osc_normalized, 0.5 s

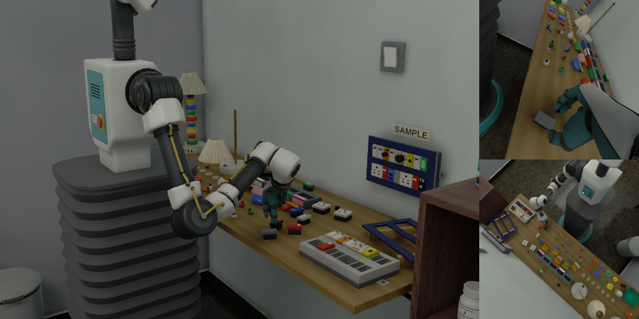R 349 -213 76, 0 0 -100, 37 93 0, 37, tips 15 21 124, 23 73 125, 6 73 125, -10 40 66, -21 39 60. Base. Camera -540 -1443 682, 51 81 -27, 84 -54 -1

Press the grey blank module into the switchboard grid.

[-0.006, 0.025, -0.058, 0.001, -0.001, -0.008, 0.24, 0.000, 0.000, 0.000, 0.000, 0.000, 0.000, 0.000, 0.000, 0.000, 0.000, 0.000, 0.000, 0.000, 0.000, 0.000, 0.000, 0.000, 0.000]
